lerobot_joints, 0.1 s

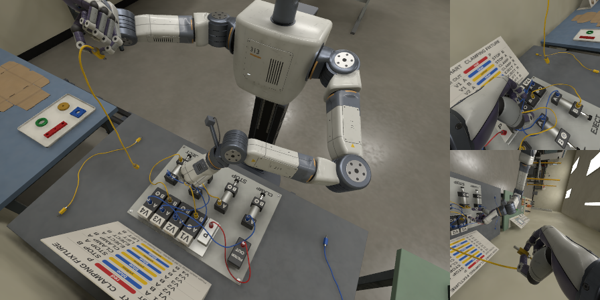R joints 93 52 -39 83 120 -88 -89, 551 -249 588, 71 37 -60, -45 89 1, 2, tips 19 34 106, 18 57 108, 6 45 63, -10 43 56, -22 42 51. L joints 70 27 -72 103 61 -62 50, 533 -53 217, -17 -29 -94, -86 50 0, 21, tips 15 -21 124, 15 -72 126, 7 -44 74, -10 -41 66, -21 -39 59. Torso joints 764. Base. Camera 814 210 897, -51 -26 -82, -50 87 3
{"right_j1.pos": 92.5, "right_j2.pos": 52.4, "right_j3.pos": -39.2, "right_j4.pos": 83.3, "right_j5.pos": 119.9, "right_j6.pos": -88.3, "right_j7.pos": -89.2, "right_grip.pos": 2, "right_thumb_x.pos": 19.0, "right_thumb_y.pos": 34.0, "right_thumb_z.pos": 106.2, "right_index_x.pos": 18.4, "right_index_y.pos": 57.4, "right_index_z.pos": 107.7, "right_middle_x.pos": 6.4, "right_middle_y.pos": 45.1, "right_middle_z.pos": 62.5, "right_ring_x.pos": -9.8, "right_ring_y.pos": 43.0, "right_ring_z.pos": 56.1, "right_little_x.pos": -21.6, "right_little_y.pos": 41.5, "right_little_z.pos": 51.0, "left_j1.pos": 69.9, "left_j2.pos": 26.8, "left_j3.pos": -72.3, "left_j4.pos": 102.7, "left_j5.pos": 61.5, "left_j6.pos": -62.3, "left_j7.pos": 49.9, "left_grip.pos": 22, "left_thumb_x.pos": 14.6, "left_thumb_y.pos": -21.5, "left_thumb_z.pos": 124.4, "left_index_x.pos": 15.0, "left_index_y.pos": -72.1, "left_index_z.pos": 125.6, "left_middle_x.pos": 6.6, "left_middle_y.pos": -43.9, "left_middle_z.pos": 74.1, "left_ring_x.pos": -10.2, "left_ring_y.pos": -40.5, "left_ring_z.pos": 66.0, "left_little_x.pos": -21.2, "left_little_y.pos": -39.4, "left_little_z.pos": 59.0, "t1.pos": 764.4, "forward.pos": 0.0, "left.pos": 0.0, "turn_left.pos": 0.0}

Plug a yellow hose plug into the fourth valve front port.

{"right_j1.pos": 93.3, "right_j2.pos": 49.6, "right_j3.pos": -37.5, "right_j4.pos": 87.7, "right_j5.pos": 123.2, "right_j6.pos": -88.7, "right_j7.pos": -86.5, "right_grip.pos": 0, "right_thumb_x.pos": 21.0, "right_thumb_y.pos": 56.9, "right_thumb_z.pos": 91.2, "right_index_x.pos": 23.4, "right_index_y.pos": 36.4, "right_index_z.pos": 91.7, "right_middle_x.pos": 6.5, "right_middle_y.pos": 45.2, "right_middle_z.pos": 62.4, "right_ring_x.pos": -9.9, "right_ring_y.pos": 43.2, "right_ring_z.pos": 56.0, "right_little_x.pos": -20.9, "right_little_y.pos": 40.7, "right_little_z.pos": 51.7, "left_j1.pos": 69.9, "left_j2.pos": 26.9, "left_j3.pos": -72.2, "left_j4.pos": 102.8, "left_j5.pos": 61.5, "left_j6.pos": -62.4, "left_j7.pos": 49.9, "left_grip.pos": 22, "left_thumb_x.pos": 14.4, "left_thumb_y.pos": -21.6, "left_thumb_z.pos": 124.4, "left_index_x.pos": 14.8, "left_index_y.pos": -72.0, "left_index_z.pos": 125.6, "left_middle_x.pos": 6.6, "left_middle_y.pos": -44.0, "left_middle_z.pos": 74.3, "left_ring_x.pos": -10.3, "left_ring_y.pos": -40.7, "left_ring_z.pos": 66.1, "left_little_x.pos": -21.7, "left_little_y.pos": -39.4, "left_little_z.pos": 58.6, "t1.pos": 764.4, "forward.pos": 0.0, "left.pos": 0.1, "turn_left.pos": 0.0}
